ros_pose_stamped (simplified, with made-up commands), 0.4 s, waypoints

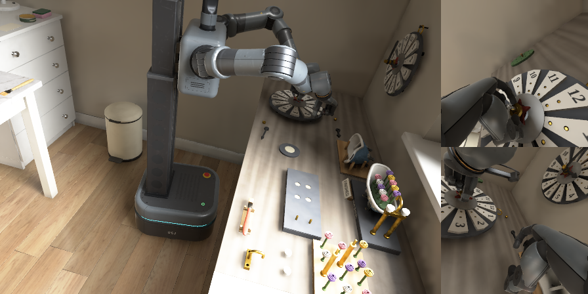R 595 -83 878, 1 0 -100, 82 57 0, 21, tips 17 20 108, 26 72 109, 6 44 75, -13 40 67. L 548 179 824, 1 0 -100, 5 -100 0, 10, tips 17 -27 107, 25 -64 108, 6 -44 72, -13 -40 65. Base. Camera 117 -1282 1530, 5 80 -60, 99 5 15
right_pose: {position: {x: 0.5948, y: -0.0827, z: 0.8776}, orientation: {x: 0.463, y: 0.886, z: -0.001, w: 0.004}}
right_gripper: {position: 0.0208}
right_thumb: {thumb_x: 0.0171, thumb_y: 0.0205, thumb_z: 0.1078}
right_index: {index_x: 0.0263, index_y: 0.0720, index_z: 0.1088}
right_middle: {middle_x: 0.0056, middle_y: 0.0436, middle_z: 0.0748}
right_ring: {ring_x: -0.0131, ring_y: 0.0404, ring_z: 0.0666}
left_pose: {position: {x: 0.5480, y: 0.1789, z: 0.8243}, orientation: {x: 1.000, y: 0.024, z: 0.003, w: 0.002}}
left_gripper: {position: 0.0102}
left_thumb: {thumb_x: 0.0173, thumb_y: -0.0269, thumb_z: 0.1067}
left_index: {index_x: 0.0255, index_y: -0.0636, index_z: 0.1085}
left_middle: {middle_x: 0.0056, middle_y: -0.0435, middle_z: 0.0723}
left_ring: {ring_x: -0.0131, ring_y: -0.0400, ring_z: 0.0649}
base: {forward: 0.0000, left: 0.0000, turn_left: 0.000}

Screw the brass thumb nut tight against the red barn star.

right_pose: {position: {x: 0.5947, y: -0.0829, z: 0.8776}, orientation: {x: 0.463, y: 0.886, z: 0.000, w: 0.004}}
right_gripper: {position: 0.0215}
right_thumb: {thumb_x: 0.0170, thumb_y: 0.0196, thumb_z: 0.1077}
right_index: {index_x: 0.0263, index_y: 0.0714, index_z: 0.1089}
right_middle: {middle_x: 0.0056, middle_y: 0.0437, middle_z: 0.0745}
right_ring: {ring_x: -0.0133, ring_y: 0.0404, ring_z: 0.0659}
left_pose: {position: {x: 0.5482, y: 0.1786, z: 0.8222}, orientation: {x: 1.000, y: 0.024, z: 0.003, w: 0.001}}
left_gripper: {position: 0.0000}
left_thumb: {thumb_x: 0.0173, thumb_y: -0.0338, thumb_z: 0.1047}
left_index: {index_x: 0.0245, index_y: -0.0556, index_z: 0.1055}
left_middle: {middle_x: 0.0056, middle_y: -0.0435, middle_z: 0.0678}
left_ring: {ring_x: -0.0131, ring_y: -0.0400, ring_z: 0.0609}
